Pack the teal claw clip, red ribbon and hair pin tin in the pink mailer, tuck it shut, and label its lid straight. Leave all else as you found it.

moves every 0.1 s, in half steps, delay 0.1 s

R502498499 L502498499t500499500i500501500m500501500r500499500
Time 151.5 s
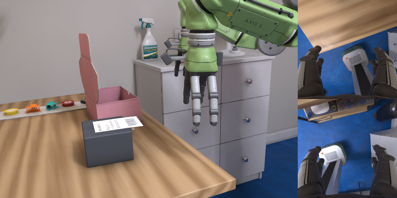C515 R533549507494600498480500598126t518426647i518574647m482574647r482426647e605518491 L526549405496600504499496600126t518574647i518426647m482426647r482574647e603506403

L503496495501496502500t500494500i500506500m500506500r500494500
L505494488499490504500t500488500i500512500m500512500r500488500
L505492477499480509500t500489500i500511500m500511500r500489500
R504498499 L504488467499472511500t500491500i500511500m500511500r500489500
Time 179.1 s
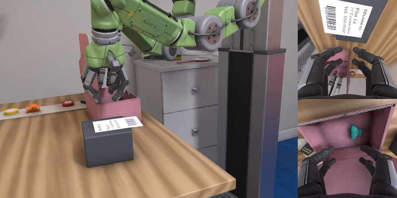C515 R457545479477597490524496403065t518459647i518540646m482541646r482460646e513523536 L468541422487594532407500462026t518521646i518479646m482479646r482521646e535506446

R466486612492494507500r500499500e512514570 Le497500499
R464486610494494506500
R459488610497494505500
R456490606499494504500
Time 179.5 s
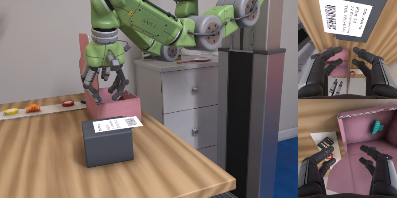C515 R450542503473595483529491405065t518459647i518540646m482541646r482459646e516527551 L467541422487594532407500462026t518521646i518479646m482479646r482521646e535506446

R453490603499494504500
R445494597501494504500
R433500586503496501500
R418508564503496501500
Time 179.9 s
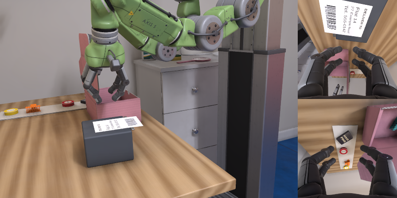C515 R438540524472594481534491406065t518459647i518540646m482541646r482459646e514527560 L467541422487594532407500462026t518521646i518479646m482479646r482521646e535506446

R404516535504494501500
R401524498506494500500
R406526463508496499500
R421524437510496499500
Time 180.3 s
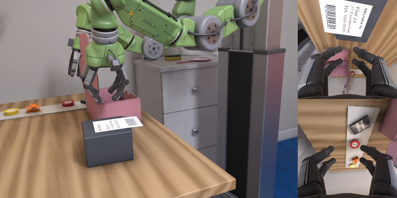C515 R417545529474595483538494408065t518459647i518540646m482541646r482459646e500524560 L467541422487594532407500462026t518521646i518479646m482479646r482521646e535506446

R438520419510496497500
R459516425508498498500
R476510445504498501500
R492504467503498501500
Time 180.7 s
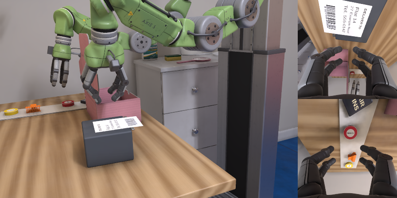C515 R405550515477597489540499408065t518459647i518540646m482541646r482459646e487516550 L467541422487594532407500462026t518521646i518479646m482479646r482521646e535506446

hold
R503498497
hold
hold
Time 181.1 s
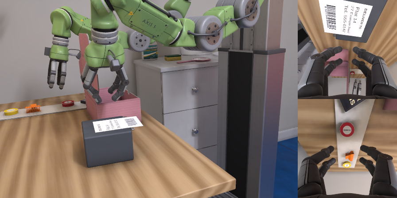C515 R404550512477597489540500409065t518459647i518540646m482541646r482459646e486514548 L467541422487594532407500462026t518521646i518479646m482479646r482521646e535506446

hold
hold
R502498499
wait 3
R510518505
R519540508
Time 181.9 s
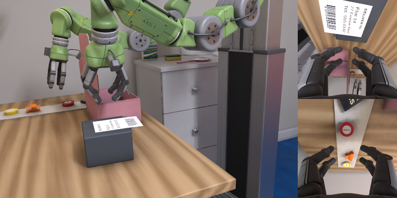C515 R404550511477597489540500409065t518459647i518540646m482541646r482459646e486514548 L467541422487594532407500462026t518521646i518479646m482479646r482521646e535506446

R525554511
R522556510
R515548508
R510536505
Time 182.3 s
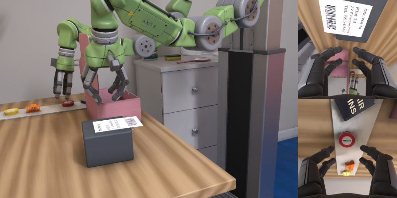C515 R408562513477597490540500409065t518459647i518540646m482541646r482459646e491520550 L467541422487594532407500462026t518521646i518479646m482479646r482521646e535506446

R506530505
R504526501
R503514501
hold
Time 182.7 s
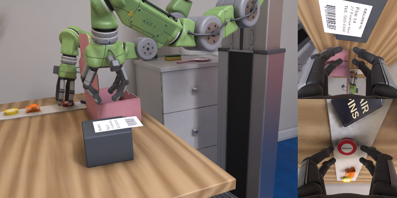C515 R409568514477597489540500409065t518459647i518540646m482541646r482459646e493523551 L467541422487594532407500462026t518521646i518479646m482479646r482521646e535506446

hold
Rt500503500i500497500m500497500r500503500
Rt500508500i500492500m500492500r500508500
Rt500512500i500488500m500488500r500512500
Rt500511500i500489500m500488500r500511500
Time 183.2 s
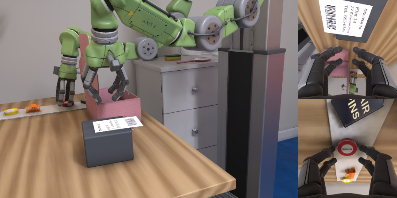C515 R409569514477597489540500409055t518464647i518536646m482536646r482464646e493524551 L467541422487594532407500462026t518521646i518479646m482479646r482521646e535506446

Rt500505499i500493499m500493499r500507499
Rt500510497i500484496m500486496r500514496
Rt500516494i500475492m500480493r500521493
Rt500517495i500475492m500482494r500519494
